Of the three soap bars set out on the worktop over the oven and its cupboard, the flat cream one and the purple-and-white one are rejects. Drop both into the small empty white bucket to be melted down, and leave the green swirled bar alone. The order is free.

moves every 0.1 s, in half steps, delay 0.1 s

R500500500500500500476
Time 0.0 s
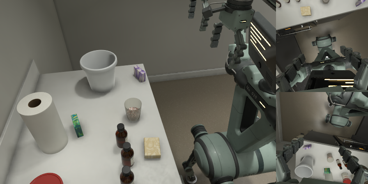C543 R558592454500600500516500401116e617572501 L565592391500600500484500599116e611565328

R495508503493500504500e497514523
R484518509480500510500e490540559
R477526515471500516500e493558577
R477528515467500517500
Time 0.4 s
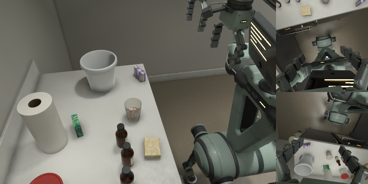C543 R556595456494599490516491402116e616575507 L565592391500600500484500599116e611565328

R476526513467500517500
R474526513469500519500
R475530515469500517500
R473530518467500517500
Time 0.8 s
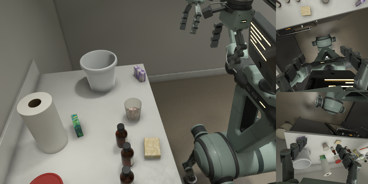C543 R550601459481592465519469407093e616591523 L565592391500600500484500599116e611565328

R473530518469502517500
R471532520468502515500
R469534520468504513500
R466538521467508511500
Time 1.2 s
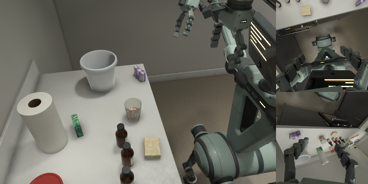C543 R544608463471577444523449417092e613613536 L566592391500600500484500599116e611565328

R464542522467510507500
R460546522467512500500
R451556522470514494500
R443566520475516487500
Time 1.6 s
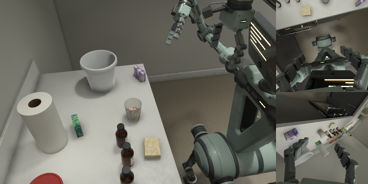C543 R535618468463560429519430431092e601646541 L565592391500600500484500599116e611565328

R435574509480518480500
R431576494485518477500
R436564468491518475500
R448546443495518475500e504456511
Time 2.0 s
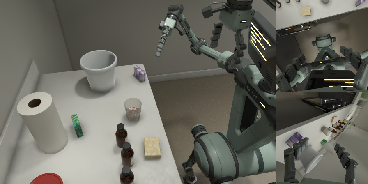C543 R521634468462555425498419442092e593666536 L565592391500600500484500599116e611565328

R460530435495516476500e498440511
R476516440496514480500e477464498
R485506448497512484500e451504481
R487500447497512486500e435522470
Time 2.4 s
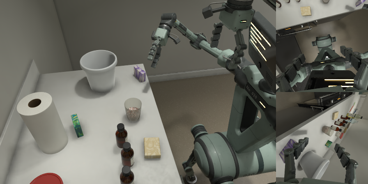C543 R513640454464559428478419445092e591657537 L566592391500600500484500599116e611565328

R489498437499512484500
R491494416502516477500
R493490404503520473500
R496488401502520471500e404470432
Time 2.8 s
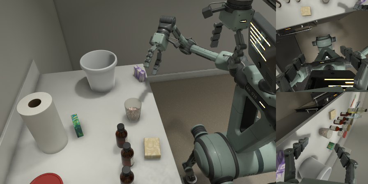C543 R511639438466565432459425448092e573661528 L565592391500600500484500599116e611566328

R497486405504520471500
R497486407507522472500
R495488407507522472500
R496488411509522474500
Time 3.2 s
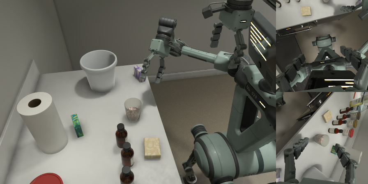C543 R510637417471575441436439453092e552653511 L565592391500600500484500599116e611565328

R499488414511522475500
R499488414511524475500e455444409
R497490415511524475500e469432419
R497494417514522477500e480424422
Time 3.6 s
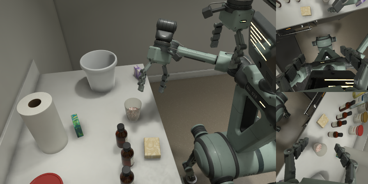C543 R510634398478585453418458462092e539641490 L565592391500600500484500599116e611565328

R497498417514522479500e491420424
R496504419514524481500e493436416
R497514423516524480500e496450409
R499526425516524480500e503452414
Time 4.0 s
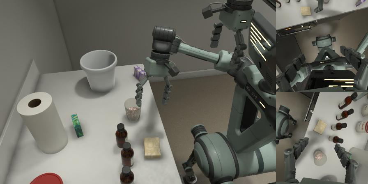C543 R509634379486594468406477473092e536625471 L565592391500600500484500599116e611566328

R498536431517524482500e505468415
R498548439517524484500e503488416
R498564449517522484500e506492429
R498578462516520487500e503504444
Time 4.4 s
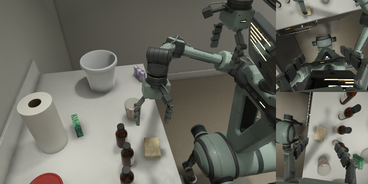C543 R509644365496599484401494489092e537618450 L565592391500600500484500599116e611565328

R499576474513516491500
R499566486
R499546494500502500500
hold
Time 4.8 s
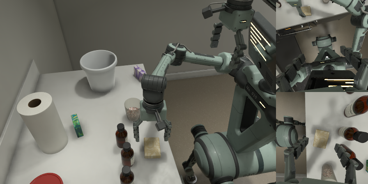C543 R509659360500600492400500498092e537621441 L565592391500600500484500599116e611565328

R502502500
hold
R500500500
R500508502
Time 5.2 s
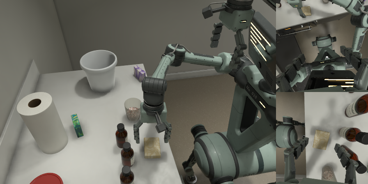C543 R509660359500600491400500499092e536622442 L565592391500600500484500599116e611565328

R503524504
R505536503
R505538503
R502532502
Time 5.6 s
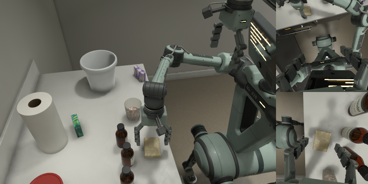C543 R510666360500600491400500499092e536625444 L565592391500600500484500599116e611565328

R502528500
R502522498
R500510500
hold
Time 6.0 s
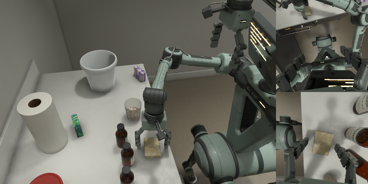C543 R510672360500600491400500499092e535628445 L565592391500600500484500599116e611565328

hold
hold
R500500500500500500460
R500500500500500500460
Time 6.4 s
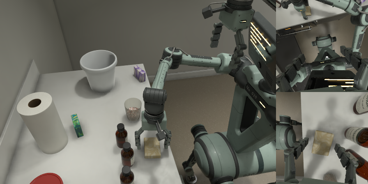C543 R510671360500600491400500499092e535628445 L565592391500600500484500599116e611565328

R500500500500500500460
hold
hold
R500500500500500500465
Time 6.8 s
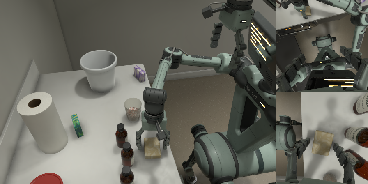C543 R510671360500600491400500499078e535628445 L565592391500600500484500599116e611565328

hold
hold
hold
hold
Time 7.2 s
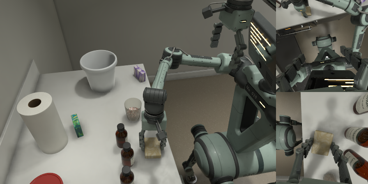C543 R510671360500600491400500499061e535628445 L565592391500600500484500599116e611565328

hold
hold
R500478500
R498452500
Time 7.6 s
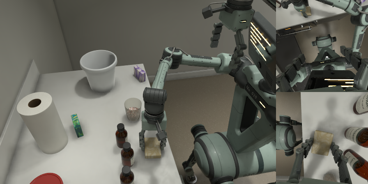C543 R510671360500600491400500499061e535628445 L565592391500600500484500599116e611565328

R497424505501508504500
R496406509501518506500
R491398518500526508500
R487400527500532510500
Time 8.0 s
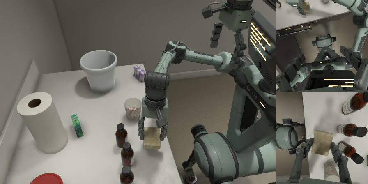C543 R509653362496600492400497508061e537620444 L565592391500600500484500599116e611565328

R481404537500534510500e530428516
R477408546500534510500e533428522
R472414555498534513500e526444529
R468422562497534513500e530446535
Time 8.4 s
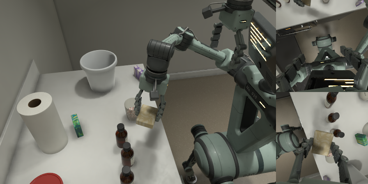C543 R505633370486599494406489533061e543605447 L566592391500600500484500599116e611565328

R463430571496534511500e529452541
R465436577496532511500
R461444579495532513500
R458452584495534513500
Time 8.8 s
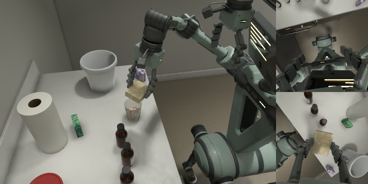C543 R497617386476597495419483556061e548595455 L565592391500600500484500599116e611565328

R456458586494534511500
R455462589492532512500
R455468591491532514500
R455472591491532514500
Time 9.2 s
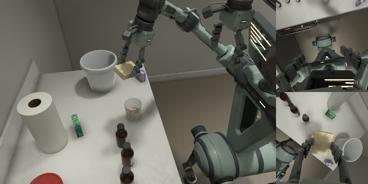C543 R487608406466594496438480576061e551593466 L565592391500600500484500599116e611565328

R455476591490532512500
R451480592490532512500
R449484592489532515500
R449490590487530515500
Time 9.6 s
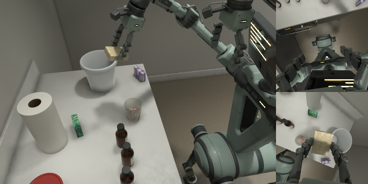C543 R476604426456590499461482590061e553594477 L565592391500600500484500599116e611565328

R447496590487530515500
R444506587486530513500
R441520581484530513500
R440534575484528513500
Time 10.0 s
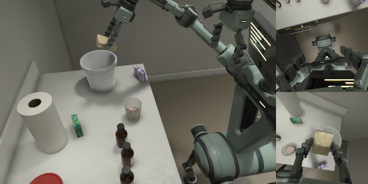C543 R464604446447585500484490598061e554597487 L565592391500600500484500599116e611565328

R441552561486524509500
R446564544489520504500
R460560524493512504500
R475548509496506503500
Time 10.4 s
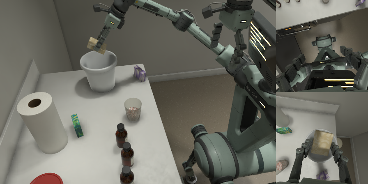C543 R451616458443582501502500600061e552605493 L565592391500600500484500599116e611565328

R488524502
hold
R502498498
hold
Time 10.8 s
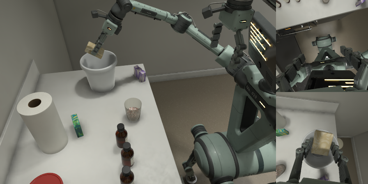C543 R448621459442582501503501600061e551608495 L565592391500600500484500599116e611565328

R500502500500500498500
R500518500501500494500
R500538500500500490500
R500558500499500484500
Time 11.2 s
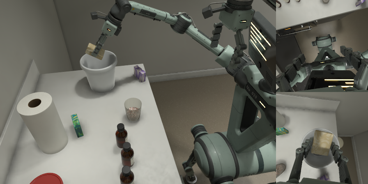C543 R449624458445583501503501600061e551609494 L565592391500600500484500599116e611565328

R500572500500500478500
R500578500501500475500
R502578500500500478500
R502572500498500482500
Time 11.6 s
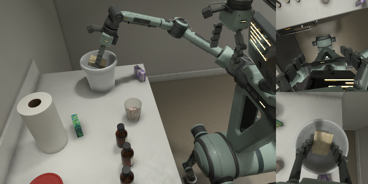C543 R449640459459591501503500600061e547613491 L565592391500600500484500599116e611565328

R500560500499500486513
R500546500
R500534500
R500516502500500500500
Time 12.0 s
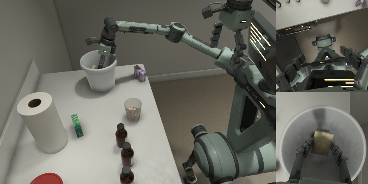C543 R449652458467594500503501600062e544618490 L565592391500600500484500599116e611565328

hold
R500500498
hold
hold
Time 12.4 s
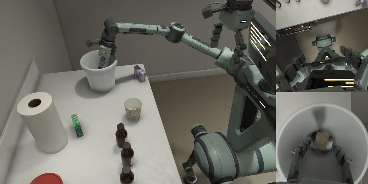C543 R449654458467594500503501600074e544619490 L565592391500600500484500599116e611565328

hold
R500476500
R502446502500502500500
R509420502497510496500
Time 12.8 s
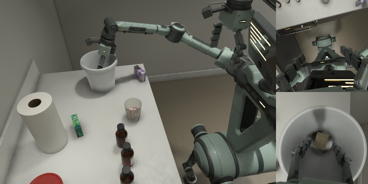C543 R448650459467594500503501600074e544619489 L565592391500600500484500599116e611565328

R517410505494520491483
R532412508491528487500
R549420512491532487500
R565436519491534487500
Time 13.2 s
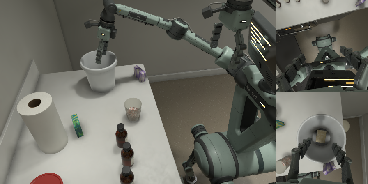C543 R454631460474597500520505598074e544610480 L565592391500600500484500599116e611565328

R579456525493534487500
R588478529493534487500e539486570
R594494530493534485500e548484578
R593510528495534485500e556484574
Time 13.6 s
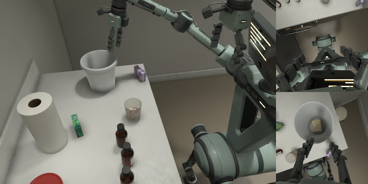C543 R472623466483598501545507589057e550604489 L565592391500600500484500599116e611565328

R591526526495534485500e561484571
R583546526495536485500e560490565
R572562524495536485500e547508560
R554578516497534484500e529526551
